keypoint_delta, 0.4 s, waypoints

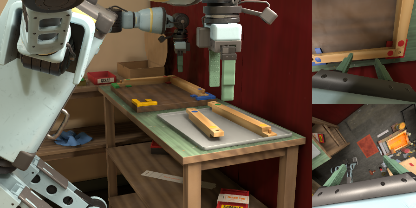R 121 169 775, 0 100 0, 6 0 -100, 110. L 102 312 1844, 0 100 1, -1 -1 100, 63. Base. Camera 428, 0 25 97, 100 2 0

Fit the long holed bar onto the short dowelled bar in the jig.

R500500500 L553498358530501491471498502 B500500500
